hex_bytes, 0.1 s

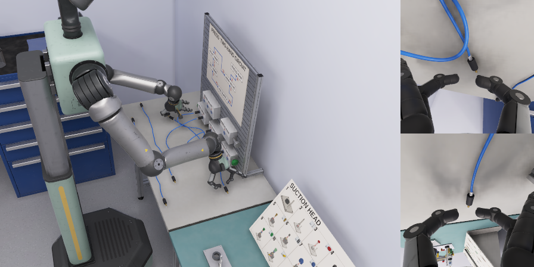R 167 1394 1228, 31 90 -31, 87 -14 47, 26, tips 0 -23 129, 23 101 130, 0 21 131, -23 102 129. L -97 1393 1742, -7 90 44, -90 13 -41, 25, tips 0 23 129, 23 -101 131, 0 -21 131, -23 -103 129. Base. Camera 1427, 3 66 75, 100 -4 0

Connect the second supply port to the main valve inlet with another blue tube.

80F81C8317B3824739CB180080080080080080080080080080080080082C8158317D17F17A0CC5800800800800800800800800800800800800800800800
